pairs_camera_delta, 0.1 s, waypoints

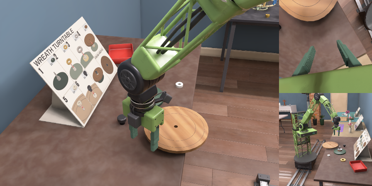R 13 143 795, 4 80 60, 75 38 -55, 68. Base. Camera 702, -3 -80 -60

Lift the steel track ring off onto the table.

position x=-1 y=+0 z=+0 rotation rx=+0.3 ry=-0.1 rz=+0.2 | base forward=+29 left=-27 turn_left=+1.0
